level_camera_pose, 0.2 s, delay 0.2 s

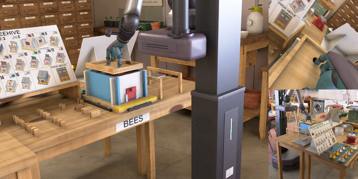R -109 331 1560, 0 100 0, -65 0 76, 41, tips 16 13 124, 15 92 127, 6 45 63, -10 43 56, -22 42 51. Base. Camera 501, -1 28 96, 100 5 0
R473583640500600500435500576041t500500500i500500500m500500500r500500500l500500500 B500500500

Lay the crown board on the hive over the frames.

R473585640501600501435500576025t501520497i501481500
